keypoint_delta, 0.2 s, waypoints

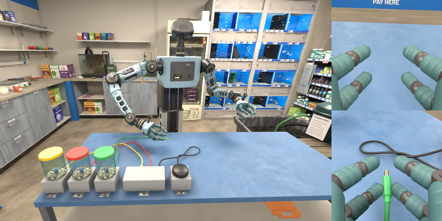R -8 459 797, 90 33 -30, -32 0 -95, 15, tips 19 -15 131, 19 15 131, -19 12 130, -19 -11 129. L 538 367 908, 9 32 -94, -100 0 -10, 36, tips 19 26 131, 19 -26 131, -19 -26 131, -19 26 131. Base. Camera 1411, 0 35 94, 100 -1 0

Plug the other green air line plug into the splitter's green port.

R475472501459499403439499426t500500500i500500500m498485493r499515493 L500501500497499499506499501i500500500r500500500 B500499500
